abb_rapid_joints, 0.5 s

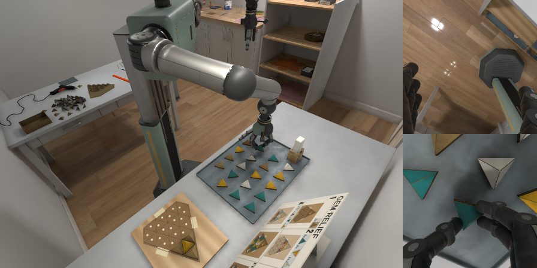R joints 86 21 -119 91 -59 -4 -26, 503 -110 895, 0 1 -100, -100 -9 0, 17, tips 0 -18 145, 23 17 146, 0 17 146, -23 97 134. L joints 0 122 1 129 -69 25 -136, 367 424 1193, 0 0 -100, 0 -100 0, 126, tips 0 76 145, 23 -74 147, 0 -74 147, -23 -74 147. Torso joints 874. Base. Camera 465 -870 1653, -24 69 -68, 96 26 -7
T_ROB_R: MoveAbsJ [85.8,21.5,-118.6,91.3,-59.4,-4.4,-25.8], vmax, fine, tool0;
T_ROB_R: g_MoveTo 17.5;
T_ROB_R: Set_thumb [0.0,-18.2,144.7];
T_ROB_R: Set_index [23.0,16.9,146.1];
T_ROB_R: Set_middle [0.0,17.0,146.4];
T_ROB_R: Set_ring [-23.0,97.2,133.7];
T_ROB_L: MoveAbsJ [0.0,122.4,1.1,128.8,-69.0,25.3,-136.1], vmax, fine, tool0;
T_ROB_L: g_MoveTo 126.1;
T_ROB_L: Set_thumb [0.0,75.7,144.9];
T_ROB_L: Set_index [23.0,-74.0,146.6];
T_ROB_L: Set_middle [0.0,-74.0,146.6];
T_ROB_L: Set_ring [-23.0,-74.0,146.6];
Set_torso [874.3];
Set_base [0.0,0.0,0.0];

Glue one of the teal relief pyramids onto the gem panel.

T_ROB_R: MoveAbsJ [87.8,36.7,-117.1,105.2,-62.7,-8.6,-10.2], vmax, fine, tool0;
T_ROB_R: g_MoveTo 2.2;
T_ROB_R: Set_thumb [0.0,-12.8,143.0];
T_ROB_R: Set_index [23.0,13.1,145.3];
T_ROB_R: Set_middle [0.0,12.3,145.5];
T_ROB_R: Set_ring [-23.0,89.7,138.9];
T_ROB_L: MoveAbsJ [-0.1,122.3,1.1,128.7,-69.0,25.2,-136.2], vmax, fine, tool0;
Set_base [0.0,0.1,0.0];
